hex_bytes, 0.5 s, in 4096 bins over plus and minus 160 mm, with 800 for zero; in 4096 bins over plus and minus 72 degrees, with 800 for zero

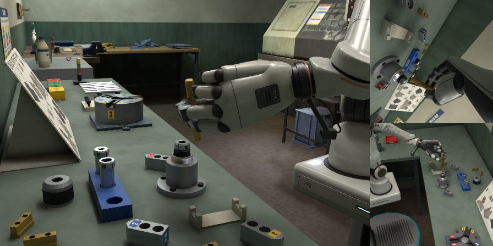R 21 168 701, -67 17 72, -70 20 -69, 11, tips 22 49 176, 34 80 178, 9 80 177, -15 61 79, -31 60 72. Camera 364, 0 27 96, 100 -1 0

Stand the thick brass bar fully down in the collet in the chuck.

7C4791903907697907FFF800800800800800800800800800800800800800800800
